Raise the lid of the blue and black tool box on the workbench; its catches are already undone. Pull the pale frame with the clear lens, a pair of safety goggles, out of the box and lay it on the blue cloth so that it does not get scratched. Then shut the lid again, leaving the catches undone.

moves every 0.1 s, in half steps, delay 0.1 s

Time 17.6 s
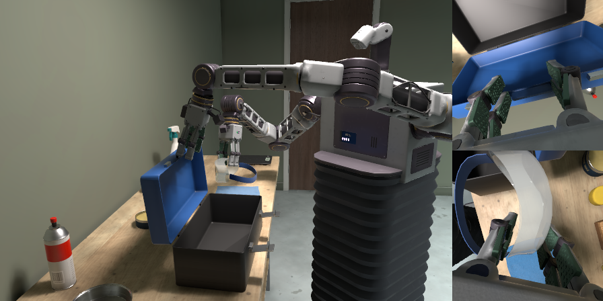C515 R501608602489596474423509564044e564604679 L474573517469595508480501402069e588523480

R504542595
R503550593
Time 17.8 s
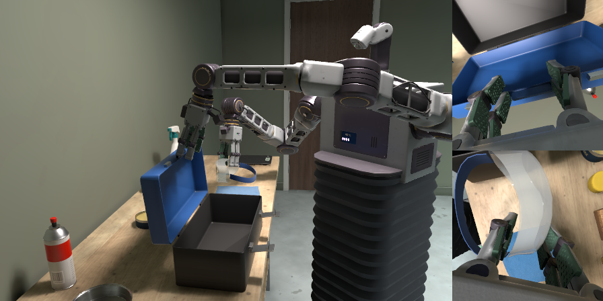C515 R501612613489596474423509563044e574608679 L474573517469595508480501402069e588523481

R503554589
R503558589
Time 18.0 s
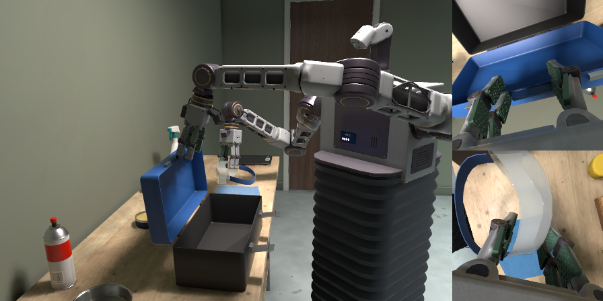C515 R501618623490596474423509563044e584611679 L474573517469595508480501402069e588523481

R503558587
R504558585
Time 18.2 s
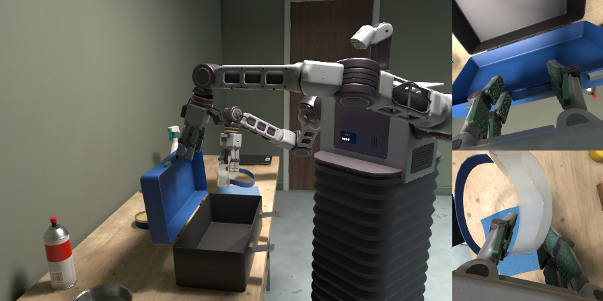C515 R501625633490596475423509563044e592612678 L474573517469595508480501402069e588523481

R503550571e543478513
R503536557e530470520
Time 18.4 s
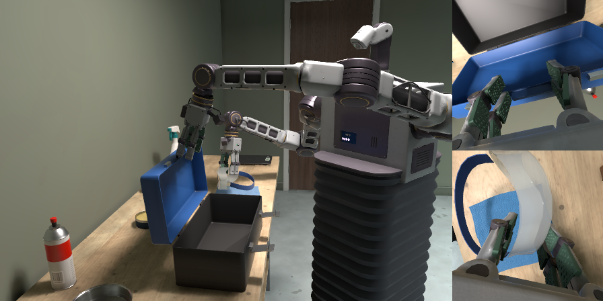C515 R501631641490596474423509563044e598612678 L474573517469595508480501402069e588523481

R502516532e512482514
Re501496504
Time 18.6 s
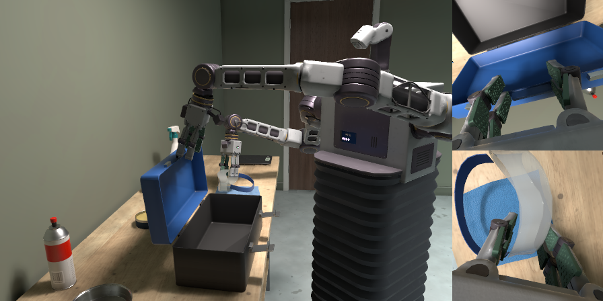C515 R501635647490596475423508563044e602608680 L474573517469595508480501402069e588523481

R502496498
hold
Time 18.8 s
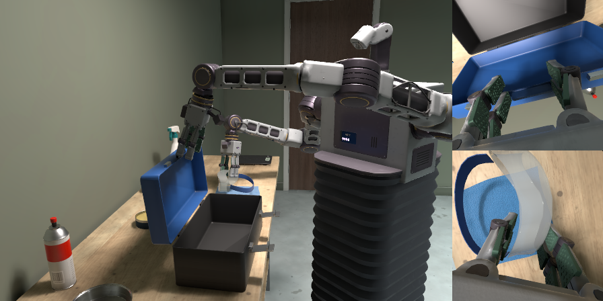C515 R501635647490596475423508564044e603608680 L474573517469595508480501402069e588523481

hold
hold
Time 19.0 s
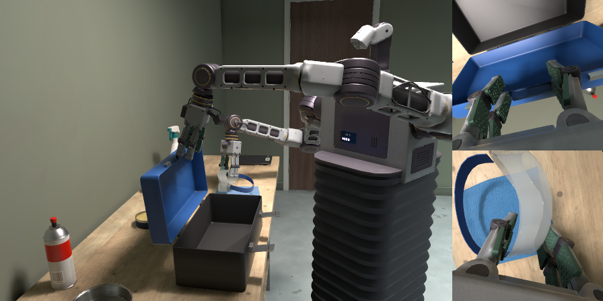C515 R501635647490596475423508564044e603608681 L474573517469595508480501402069e588523481

R504504502
R505514507
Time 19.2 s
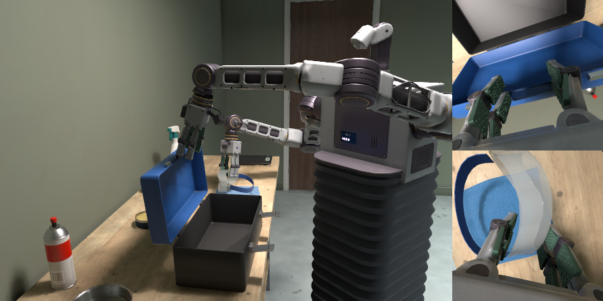C515 R501635647490596475423508564044e602608680 L474573517469595508480501402069e588523481

R507522509
R509524509
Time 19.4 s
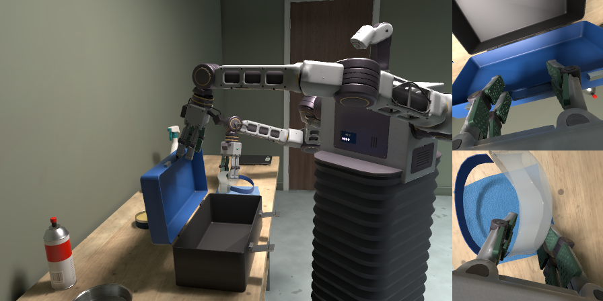C515 R501638648490596475423508564044e603608680 L474573517469595508480501402069e588523481

R507522509
R507516507500500502529
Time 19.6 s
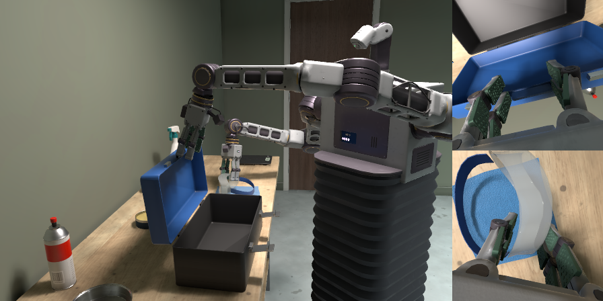C515 R502641649490596475423508563044e605608680 L474573517469595508480501402069e588523481

R505508505
R504500500500500500500
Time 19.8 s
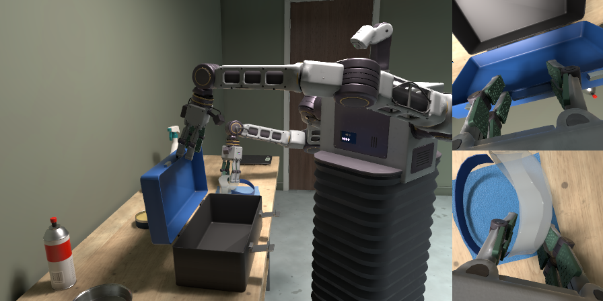C515 R502643650489596475423508563048e606608679 L474573517469595508480501402069e588523481

hold
hold
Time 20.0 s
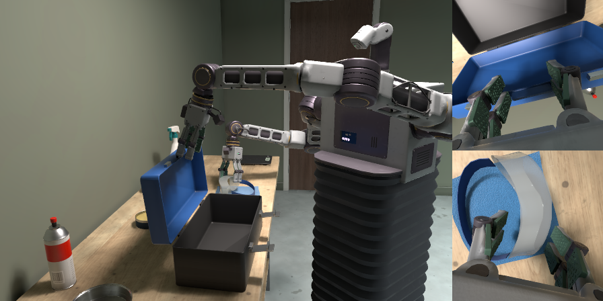C515 R502643650489596475423508563073e607608679 L474573517469595508480501402069e588523481

hold
hold
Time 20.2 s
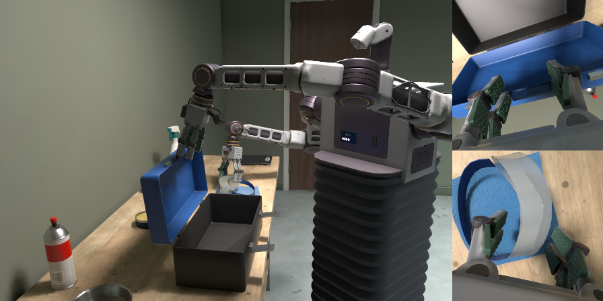C515 R502643650489596475423508563073e606608679 L474573517469595508480501402069e588523481

hold
R502480500 L523500495
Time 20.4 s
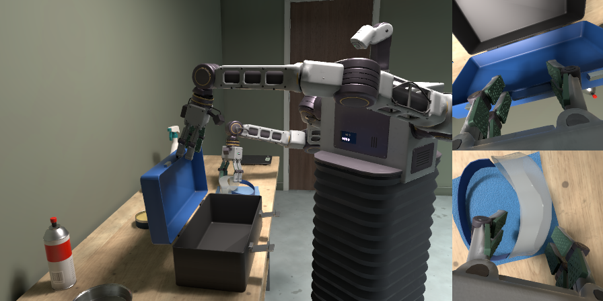C515 R502643650489596475423508563073e606608679 L474573517469595508480501402069e588523481

R502462500 L541498491496500501500
R504448500 L560500487498500504500
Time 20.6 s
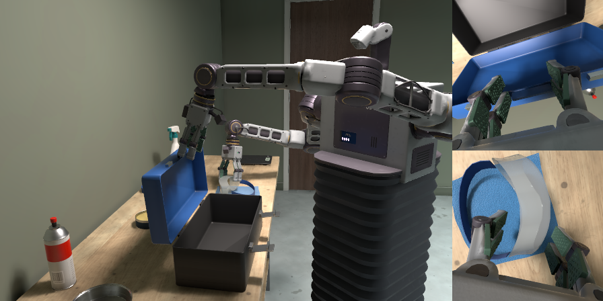C515 R502641650489596475423508563073e606608680 L476573516469595507480501402069e589523479

R506444501 L570502485
R506436501 L579506482498500502500e547468443
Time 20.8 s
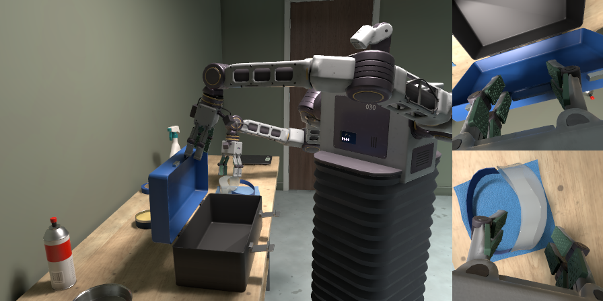C515 R502635650489596475423508563073e605608680 L482573515467594507480501402070e593519472

R504428502 L583512482498500502500
R503426504 L585518480500500504500
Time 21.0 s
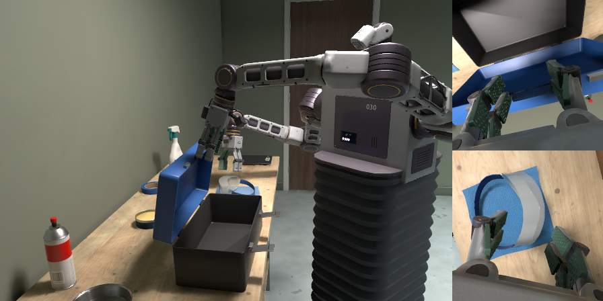C515 R503628650489596475423508564073e604607681 L491574514466594507480500402070e599516465

R504432502e475472523 L589528479500500504500
R504446500e482462528 L591538479500502504500
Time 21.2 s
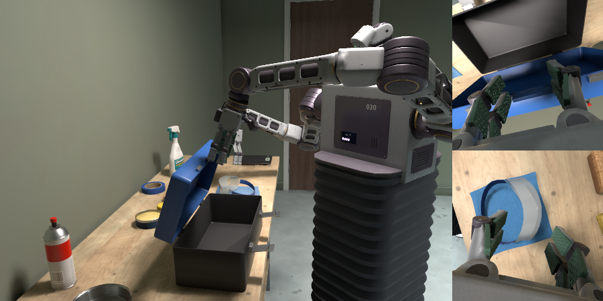C515 R503620651489596475423508564073e601606682 L499577512464593507481500402069e605513458

R504470500e490474519 L589548479500502504500
L583554480500500504500
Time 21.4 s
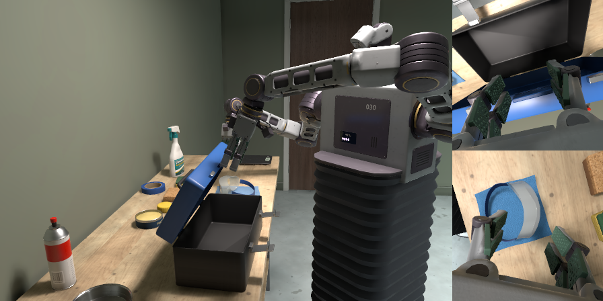C515 R503615651489596475423508563073e599602685 L509582510462592507480500402069e612511452

L577562481501500504500e541502465
L569570482501500504500e534504470
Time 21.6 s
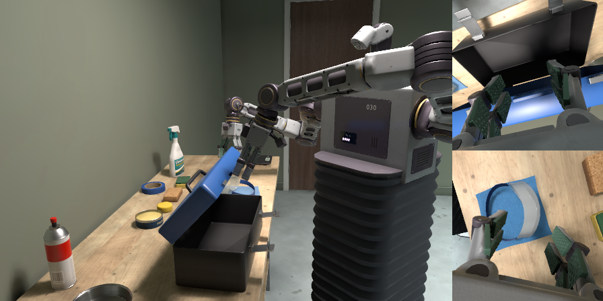C515 R503615651489596475423508563073e599601686 L517589508461592508480500402069e618511447

L560578485501500504500
L552582488501500504500
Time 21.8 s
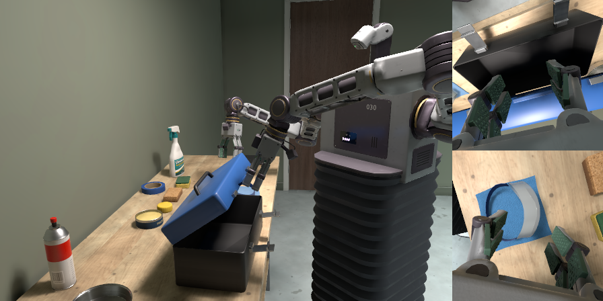C515 R503615651489596475423508563073e599601686 L524597507459591508480500402069e622511444

L542584489501500504500
L531580492501500504500
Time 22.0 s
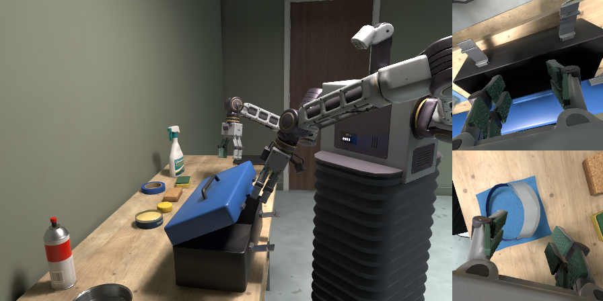C515 R503615651489596475423508563073e599601686 L529607506457590508480500402069e623513441

L521572495501500504500e484524496
L512562498
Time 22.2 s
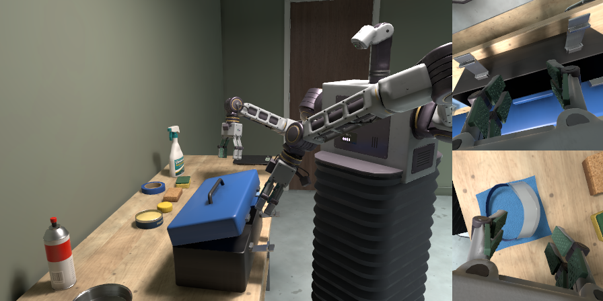C515 R503615651489596475423508563073e599601686 L532616505456589509480500402069e623516440

L506546499502500502500
L504534499
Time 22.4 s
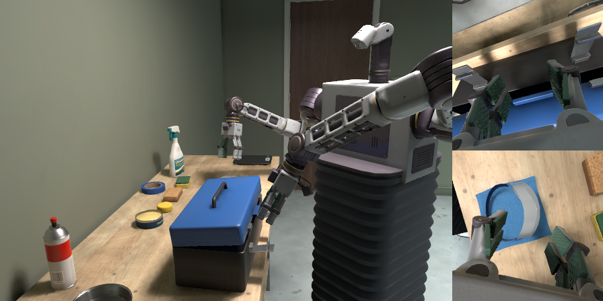C515 R503615651489596475423508563073e599600686 L533622505455589509480500402069e621518440

L502520498
L502510498500500502500
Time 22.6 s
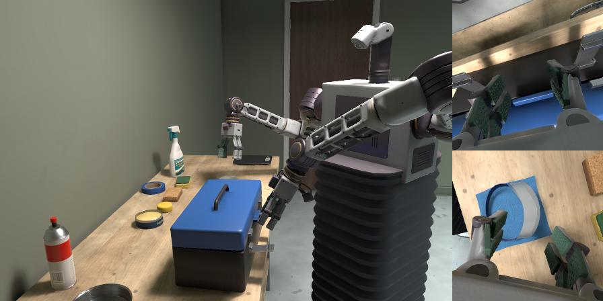C515 R503615651489596475423508563073e599601686 L533626505454589509480500402069e620521439

R504496499 L502502500
hold
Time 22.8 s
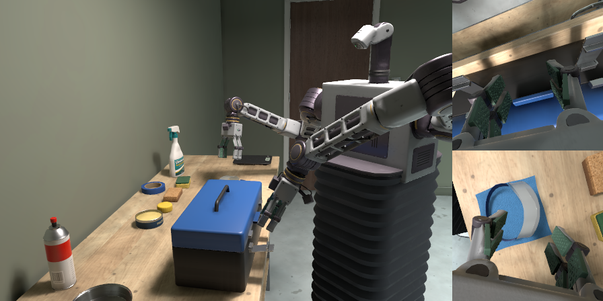C515 R503615651489596475423508563073e599601686 L533627505454588509480500402068e619522439

hold
L502500498500500500523
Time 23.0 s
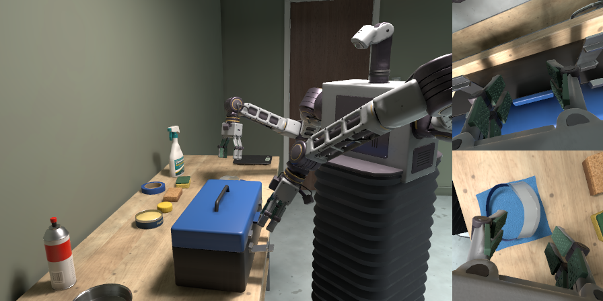C515 R503615651489596475423508563073e599601686 L533627505454588509480500402068e619522439

hold
hold
